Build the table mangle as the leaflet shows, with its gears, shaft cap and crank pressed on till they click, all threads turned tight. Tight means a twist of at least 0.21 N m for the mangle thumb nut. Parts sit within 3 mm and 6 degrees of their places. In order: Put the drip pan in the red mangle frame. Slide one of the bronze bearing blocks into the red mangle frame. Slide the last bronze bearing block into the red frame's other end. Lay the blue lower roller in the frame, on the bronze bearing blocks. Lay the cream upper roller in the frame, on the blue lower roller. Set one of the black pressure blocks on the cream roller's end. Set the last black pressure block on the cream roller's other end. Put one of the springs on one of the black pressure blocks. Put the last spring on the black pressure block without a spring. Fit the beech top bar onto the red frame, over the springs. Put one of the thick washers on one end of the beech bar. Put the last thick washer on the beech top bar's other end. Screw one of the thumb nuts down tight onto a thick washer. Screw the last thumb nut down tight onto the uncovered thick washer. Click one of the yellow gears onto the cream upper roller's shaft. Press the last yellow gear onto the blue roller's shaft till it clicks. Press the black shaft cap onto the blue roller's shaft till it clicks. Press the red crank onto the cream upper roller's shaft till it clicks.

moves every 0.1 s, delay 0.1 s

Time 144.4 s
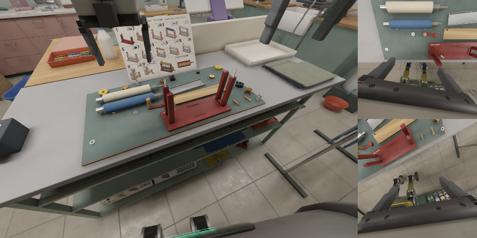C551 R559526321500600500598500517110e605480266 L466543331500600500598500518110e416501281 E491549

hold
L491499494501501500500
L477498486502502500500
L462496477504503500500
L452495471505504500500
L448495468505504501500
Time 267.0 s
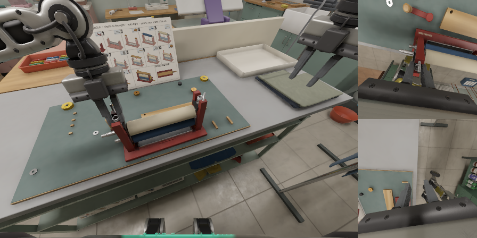C552 R584553324500600500559500419034e621508264 L460570301509597476593500536018e392528280 E500550

hold
hold
R485500504500501501540 L500500500500500500516
R468500508500502501540 L500498499
R453501511499502502540e479485525 L497490498
R445501513499502503516e473484529 L492480496500499500500
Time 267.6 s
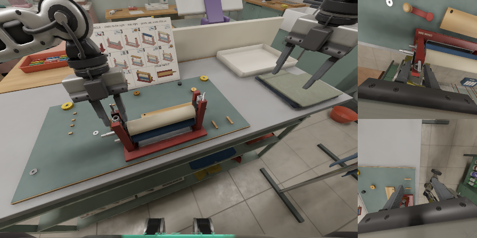C552 R575553326499600500557500418074e619506267 L460570301509597476593500536034e392528280 E500550

R442501513499503503500e469486531 L478477489502494502500
R442501513499504503500 L463479485504489504500
R441500513499504504500 L453482494505484506500
R441500514499504504500 L451485510506481506500
R442501514499504504500e459495526 L454487527507479506500
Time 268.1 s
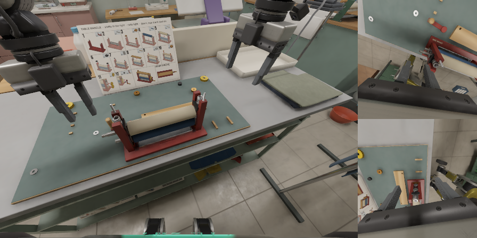C551 R543553333493600497552501414089e602500284 L443559298507598484585503553034e384524268 E500550

R442502514499504504500e458497523 L459489537507478506500
R442503513498504504500e456501522 L463491542507480506500
R443506513498504504500e455505520 L468492543507483505500
R444513510499505504500e458509517 L475494535506487503500
R446521507499505504500e460514515 L482495525504492502500
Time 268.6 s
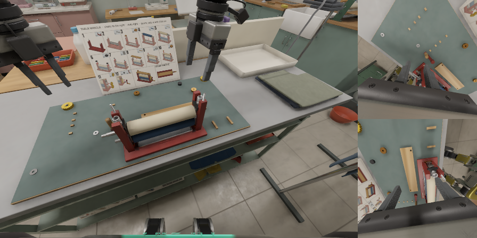C552 R509556340486599494544501410089e573501298 L421553318501600498559501581034e381523264 E500550

R452531503498504504500e465518513 L491497514
R458540501498503504500 L498500505501499501500
R465547498499504504500
R470550495499504503500
R473551494499503503500 L500500500
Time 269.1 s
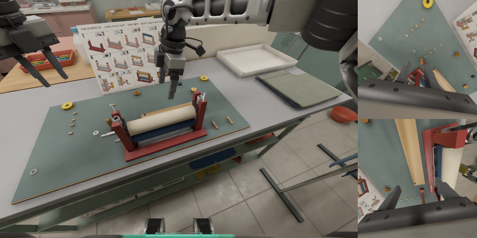C552 R486578340479597492537500407089e557513304 L419553322500600500556500583034e382523265 E500550

R475548494499503503500
R481539495
R486528496500501501500
R493515498
hold
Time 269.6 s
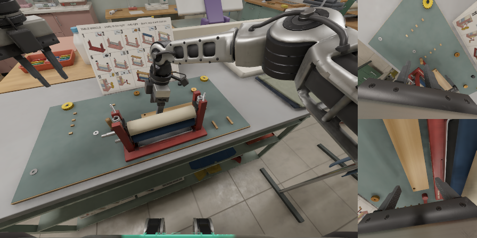C552 R477597337476597491534500406089e549524305 L419553322500600500556500583034e382523265 E500550

hold
hold
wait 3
R500500500500500500478
hold
hold
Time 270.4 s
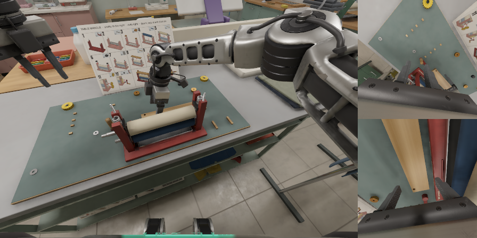C552 R477597337476597491534500406083e549524305 L419553322500600500556500583034e382523265 E500550

hold
R506501502
R518503506
R527506509500500501500
R531507510e522499501
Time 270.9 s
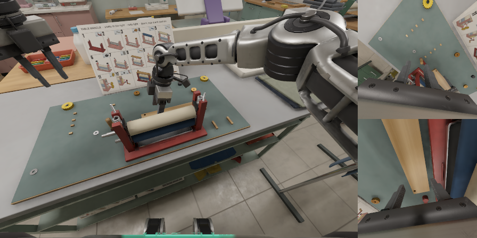C552 R482597339476597491534500406067e555525306 L419553322500600500556500583034e382523265 E500550

R531507510e521499500
R528509509
R521513507
R510516504
R502513501
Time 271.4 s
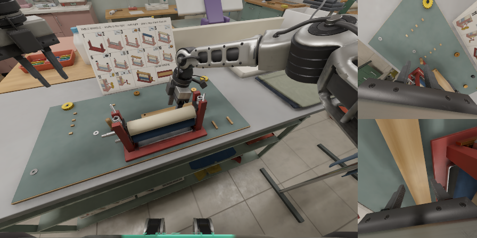C552 R496603343475596491534500406067e563527306 L419553322500600500556500583034e382523265 E500550

hold
hold
R500500500500499500460
R500500500500499500460
R500500500500500500460
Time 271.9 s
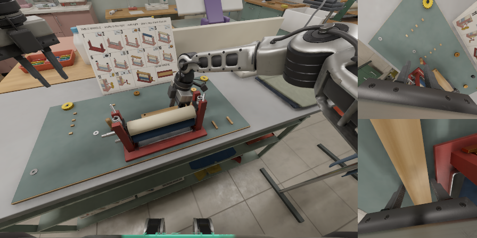C552 R496605344475596491535500406058e562528306 L419553322500600500556500583034e382523265 E500550

R500500500500500500490
R500500500500500500490
R500500500500500500490
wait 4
R499487500
R498471502
R495455506
R493445509
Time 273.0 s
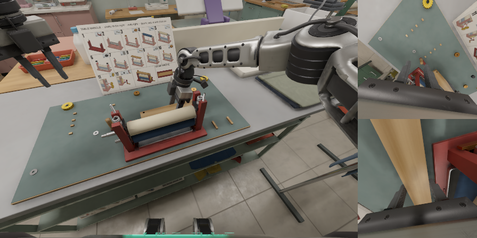C552 R495600344475596491535500406057e563525306 L419553322500600500556500583034e382523265 E500550

R491439512
R489439510
R486440502
R482443492
R478455474e492471491
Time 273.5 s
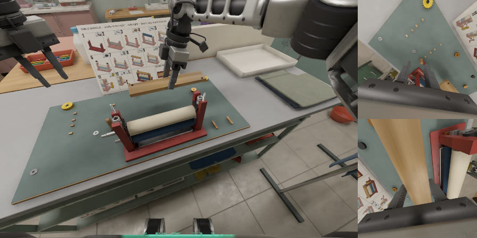C552 R490568348475596491535500406057e556512304 L419553322500600500556500583034e382523265 E500550

R475470457e500471490
R475485447
R476494443500499500500
R478499441
R480501440
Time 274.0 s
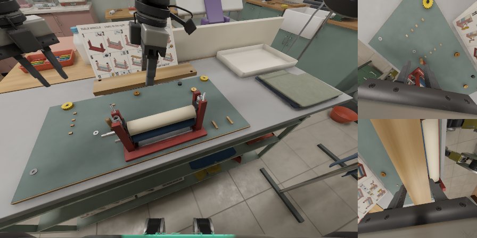C552 R476554322476597492535501406057e556497298 L419552322500600500556500583034e382523265 E500550

R488503439e500482490
R496504441e503481489
R505505454e508486492
R511505469e511492495
R508503485e508497497
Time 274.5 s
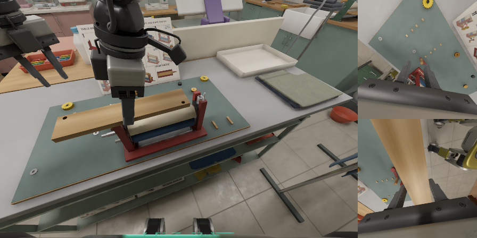C551 R473556295476597492535501406057e557490294 L419553322500600500556500583034e382523265 E500550

R503500495e502499499
hold
hold
hold
hold
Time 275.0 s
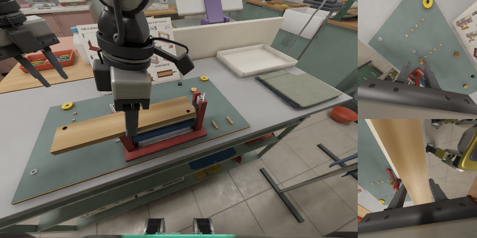C552 R475556291476597491535500407057e559488293 L419553322500600500556500583034e382523265 E500550

hold
R505500510
R511500519
R515500524499500500500
R515500525
R514500525
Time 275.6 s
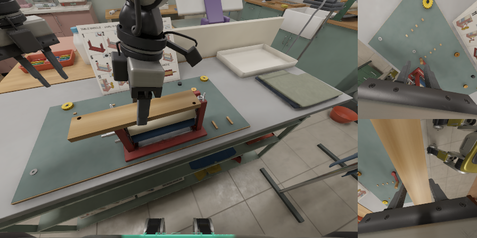C552 R481556300476597490536500407057e564492295 L419553322500600500556500583034e382523265 E500550

R514501525
R514500524
R513501523
R510503517
R506506510
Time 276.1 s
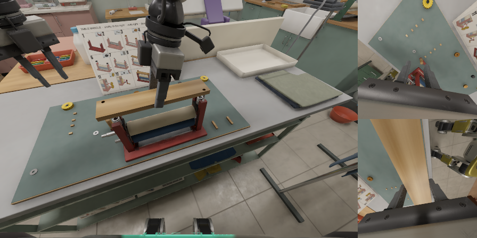C552 R487557312476597490536500407057e569496296 L419553322500600500556500583034e382523265 E500550

R502507504e500501500
R500507501e499500500
R500507500e499501501
R500507500
hold
